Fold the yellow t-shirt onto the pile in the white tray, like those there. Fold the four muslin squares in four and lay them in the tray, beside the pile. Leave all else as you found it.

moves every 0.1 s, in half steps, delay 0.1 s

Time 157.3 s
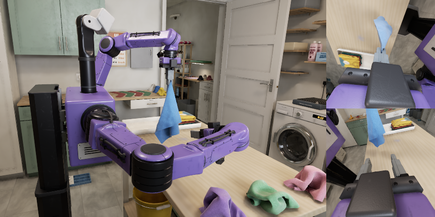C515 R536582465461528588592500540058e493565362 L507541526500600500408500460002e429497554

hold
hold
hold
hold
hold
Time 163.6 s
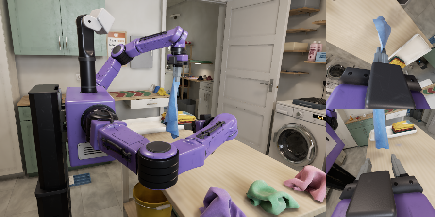C515 R530577477461528588592500540058e496565365 L516538530500600500424500565002e442507562

R490492518 L513494505500544500500
R490494516e506508506 L513496506500544500500e513510500
R492494516 L513494505500544500500e518514502
R492494516 L511496506500542500500
R493494514 L511496504500540500500
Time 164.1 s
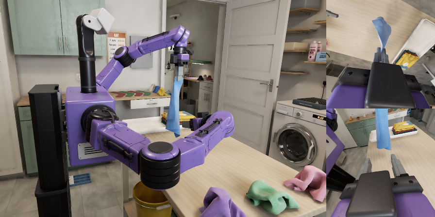C515 R528576480461528588592500540058e497565366 L519537531500600500447500585002e446509562

R494496513 L509496505500536500500
R494496511 L508498503500528500500
R495496509 L506498502500520500500
L504500501500512500500
hold
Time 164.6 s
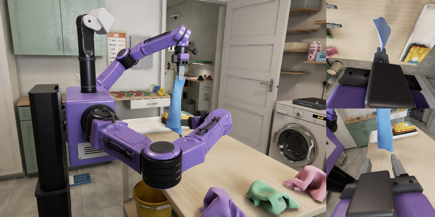C515 R527575482461528588592500540058e498566367 L521536532500600500466500594002e449512562

hold
L500498500500502500500
hold
hold
hold
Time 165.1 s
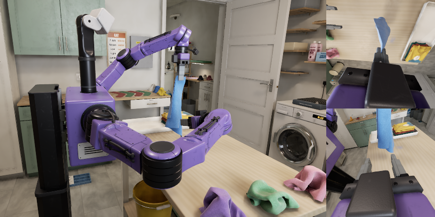C515 R527575483461528588592500540058e498566367 L521536532500600500468500595002e449512562

hold
hold
hold
hold
hold
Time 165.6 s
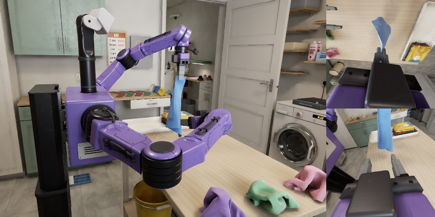C515 R527575483461528588592500540058e498566367 L521536532500600500468500595002e449512562

hold
hold
hold
hold
hold
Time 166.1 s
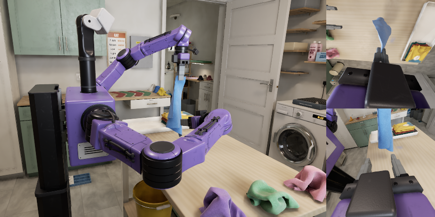C515 R527575483461528588592500540058e498566367 L521536532500600500468500595002e449512562

hold
hold
hold
hold
hold
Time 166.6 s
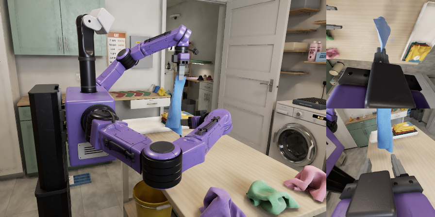C515 R527575483461528588592500540058e498566367 L521536532500600500468500595002e449512562

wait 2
R492500510
R486498523500500500492
R476496540
R469496555500500500485
R461496565
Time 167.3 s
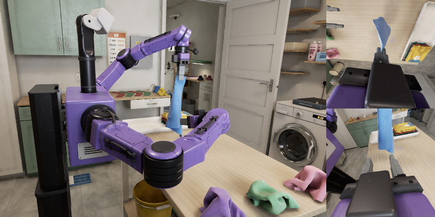C515 R525575486461528588592500540041e500566369 L521536532500600500468500595002e449512562

R459496570500500500492
R459496570
R459498570500500500492
R461498571
R463500572
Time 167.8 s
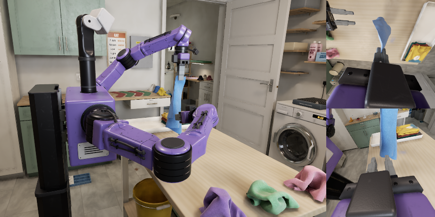C515 R518574499461528588591501540026e505566374 L521536532500600500468500595002e449512562

R465504572e534508550
R467508571e532504547
R471514566e529508546
R474518557
R481518544
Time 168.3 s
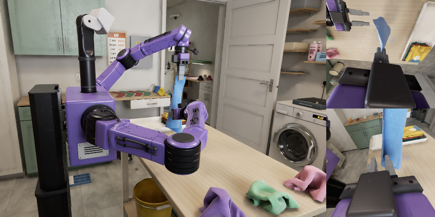C515 R511576513461528588591500541026e512566384 L521536532500600500468500595002e449512562

R485516531
R492510518
hold
hold
hold
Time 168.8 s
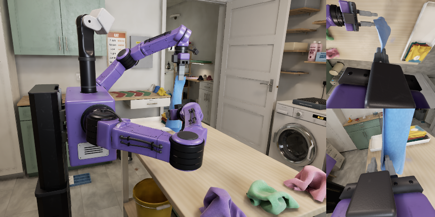C515 R508578520461528588591500540026e515567389 L521536532500600500468500595002e449512562

hold
hold
hold
hold
hold
hold
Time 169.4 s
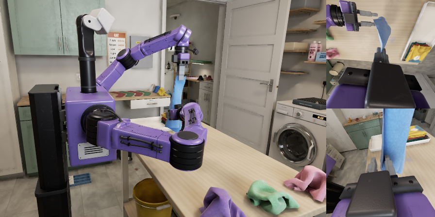C515 R508578520461528588591500540026e515567389 L521536532500600500468500595002e449512562

hold
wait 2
R500500500500500500488
hold
R498500499
hold
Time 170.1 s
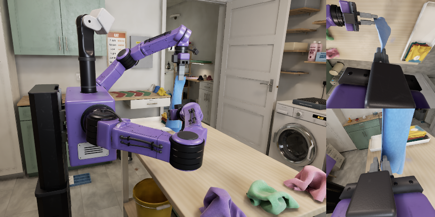C515 R508578520461528588592500540014e515567389 L521536532500600500468500595002e449512562

R499500497500500500486
hold
hold
R500500500
hold
hold
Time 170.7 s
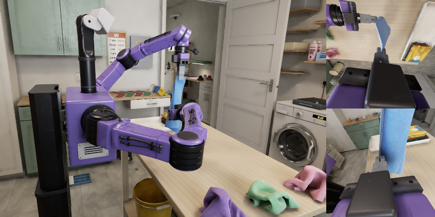C515 R508578519461528588591500540002e515567388 L521536532500600500468500595002e449512562

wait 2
R502500494497500497500 L496502501500494500500
R504498489493500496500 L493506502500486500500
R506498481486500493500 L486508504500474500500
R508496475480500491500 L482510502500466500500
R510496472476500490500 L480512504500460500500
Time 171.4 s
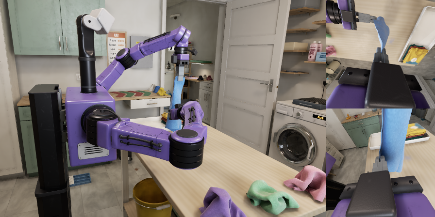C515 R509578517462534586592500540002e514563387 L520538532500600500458500591002e447511564

R512494470474500489500 L480512504500458500500
R512494470474500489500 L478514503500456500500
R512492470474500489500 L478514503500456500500
R512492470474500489500 L478514503500456500500
R510492472473500486500 L480514504500456500500e477492511
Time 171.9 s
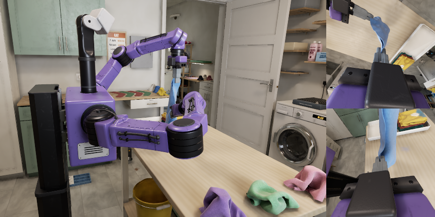C515 R511577511465551579592500540002e513555386 L515540533500600500433500574002e441508566

R510490472473500486500 L480516504500456500500
R509490474475500487500 L480516504500456500500
R511488474474500489500 L480516504500456500500
R509488474474500489500 L478516503500456500500
R509488474472500488500 L478516503500456500500
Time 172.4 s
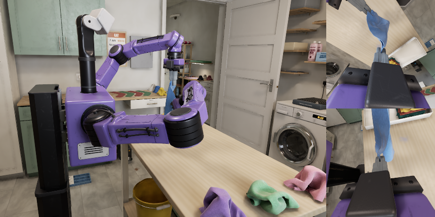C515 R513575506470567568592500540002e512548387 L511544533500600500414500550002e437506568

R509488474470500488500 L478520503500456500500
R509484474467500485500 L478520503500456500500
R509482474465500484500 L478522503498456499500
R507478473463500483500e497452528 L478522503497456501500
R507478475463502483500 L478522503500456500500
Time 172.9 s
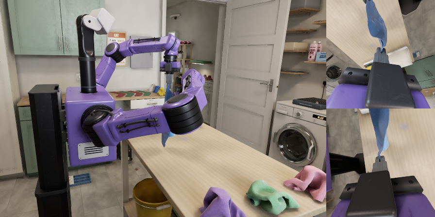C515 R515572501477581553592500540002e511541389 L507547534500600500403500525002e432504568

R505476474462500483500 L478524503500456500500e477492505
R507472475462500483500 L478526503500456500500
R505470474462500483500 L476526502500456500500
R505468474462500483500 L476526502500456500500
R504466476462500483500 L476528502500456500500
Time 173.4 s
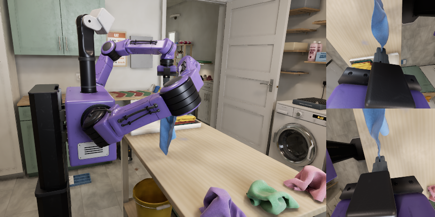C515 R516567495488595528592499540002e509528398 L502553535500600500400500491002e426502569

R504464476463500485500 L478528503500458500500e480500508
R503466478467500486500 L480526502500460500500e488506517
R502470482470500488500 L482522502500466500500e490508518
R503476486476500490500 L487518502500472500500e493506514
R501482490482500492500 L489514501500478500500e496506511
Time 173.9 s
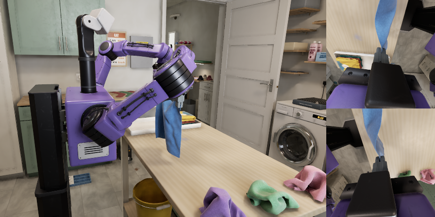C515 R517561491497600507592500540002e506520404 L499558535500600500405500467002e423502571

R501488492487500494500 L494508500
hold
hold
hold
hold
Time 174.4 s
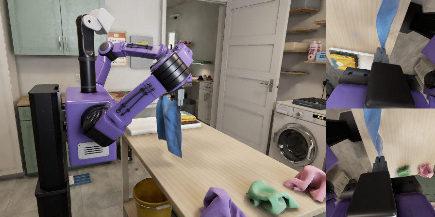C515 R517559490500600500592500540002e503516408 L498559535500600500408500460002e422503572

hold
hold
hold
hold
hold
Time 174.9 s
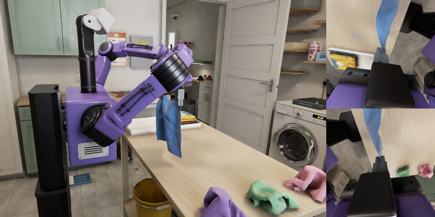C515 R517559490500600500592499540002e503516408 L498559535500600500408500460002e422503572

hold
hold
hold
hold
hold
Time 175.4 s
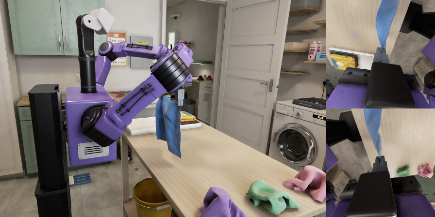C515 R517559490500600500592499540002e503516408 L498559535500600500408500460002e422503572

hold
hold
hold
hold
hold
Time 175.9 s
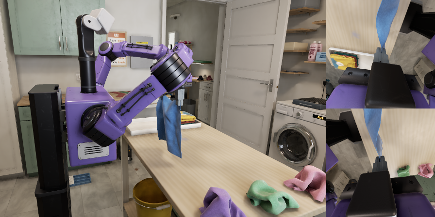C515 R517559490500600500592499540002e503516408 L498559535500600500408500460002e422503572

hold
hold
hold
hold
hold
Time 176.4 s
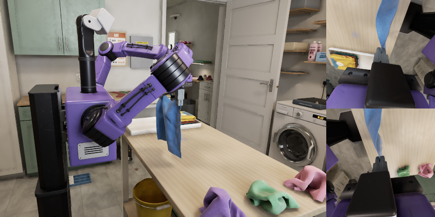C515 R517559490500600500592499540002e503516408 L498559535500600500408500460002e422503572

hold
hold
hold
R501512498 L499512502
R504526495 L498524506
R508546494e518524489 L499544510
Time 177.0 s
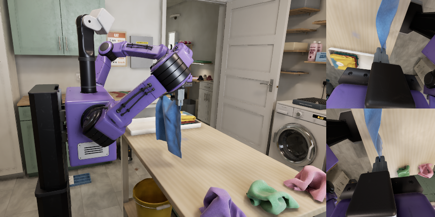C515 R517560490501600500592499540002e504516407 L498560535500600500408500460002e423503573

R514558496499500502500e524532491 L504556512
R525564502 L516562516
R533562509 L528560518
R545554517 L542554521
R552548522 L551546524
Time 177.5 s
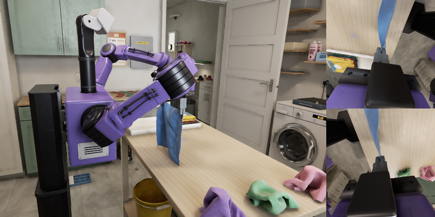C515 R521570489500600500592500540002e508521407 L499570538500600500408500460002e425506575

R557544524 L557544524
R559542525 L559542526498498499500
R557544526e524532529 L557544524
R555546523 L555546525
R553548524 L554548523
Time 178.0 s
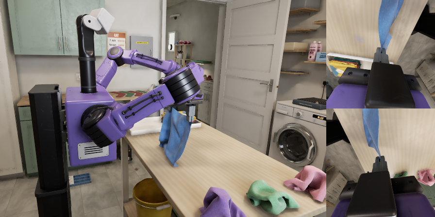C515 R532579494499600500592501540002e512526413 L510579542499600500408499460002e434510575

R554548523 L553548524e546534501
R554548523 L554548523e546536501
R554548523 L554548523e547538499
R553550524501500496500 L554548523501500496500
R553550524504502495500 L553550524504500495500
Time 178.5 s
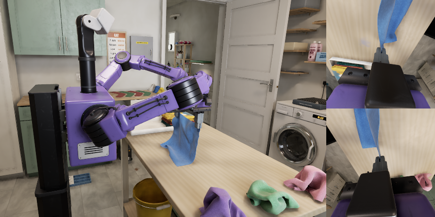C515 R543590499499600500592501540002e517534421 L522590548500600499409499460002e446518575

R554550523505500491500 L554548523505500491500
R554546523506500489500 L552548522505500491500
R550542521504500489500 L548544521504500489500
R542538519503500491500e508530520 L542538519503500491500
R535530516503500492500 L535530516503500492500
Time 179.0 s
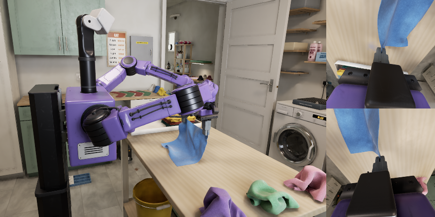C515 R553598503504600502592496540002e518539425 L532598552504600502409504460002e452523573

R523522512504500495500 L526522511502500494500
R514512507 L516512508
R508506503 L508506503
L502502501501500498500
L500500500
